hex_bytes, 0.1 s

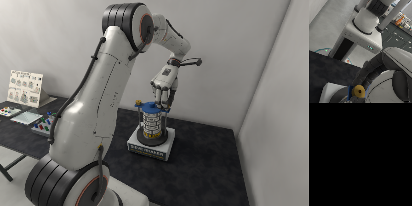R 63 367 616, 1 100 -1, -62 0 -79, 22, tips 22 45 176, 34 87 177, 9 89 178, -14 60 80, -31 60 72. Base. Camera 671, 0 50 87, 100 0 0

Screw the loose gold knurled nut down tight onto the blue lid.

80880180380180C94AE1F7F276782680C84D80D80B84E81A8007E980B800800800800800800
